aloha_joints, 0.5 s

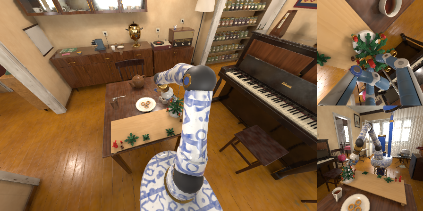R joints 28 30 30 100 -48 56 102, 551 -147 204, 11 -41 -91, 22 -88 42, 34, tips 0 29 102, 20 11 147, -20 11 147. Torso joints 514. Base. Head -18 47. Camera 16 126 779, 65 -21 -73, -31 -95 0
[0.493, 0.521, 0.518, 1.747, -0.836, 0.971, 1.775, 0.24, 0.000, 0.029, 0.102, 0.020, 0.011, 0.147, -0.020, 0.011, 0.147, 0.514, 0.000, 0.000, 0.000, -0.313, 0.820]

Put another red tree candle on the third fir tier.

[0.465, 0.494, 0.532, 1.757, -0.808, 1.006, 1.789, 0.24, 0.000, 0.028, 0.102, 0.020, 0.011, 0.147, -0.020, 0.011, 0.147, 0.514, 0.000, 0.000, 0.000, -0.314, 0.819]
